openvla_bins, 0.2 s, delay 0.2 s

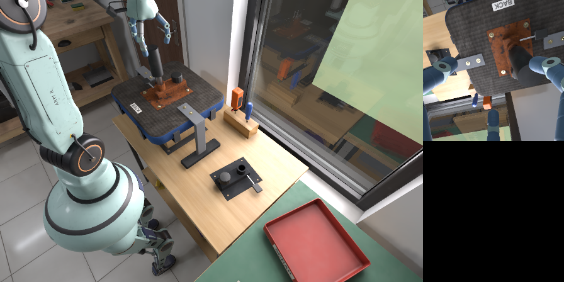R -211 -335 756, 0 62 79, 9 -78 62, 100, tips 0 -58 147, 50 29 147, -50 29 147. Base. Camera 916, 0 -61 -79

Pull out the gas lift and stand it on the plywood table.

128 128 128 128 128 128 180 128 128 128 128 128 128 128 128 128 137 143 129
